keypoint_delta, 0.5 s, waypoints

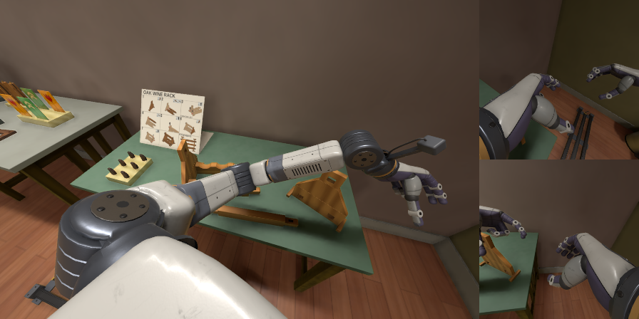R 554 353 78, -31 79 53, 62 -26 74, 53, tips 15 12 124, 21 80 126, 4 81 125, -13 81 122, -27 83 109. L 441 344 189, 39 62 -68, -86 -1 -51, 90, tips 15 6 125, 24 -99 125, 6 -100 125, -10 -40 66, -22 -39 60. Base. Head 40 44. Camera 1421, 0 69 72, 100 0 0

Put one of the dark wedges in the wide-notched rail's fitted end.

R500500500497501497503499503t500500500i500500500m500500500r500500500l500499500 L437497530580475513507467500t500483500i500521501m500521500r500500500l500500500 B500500500
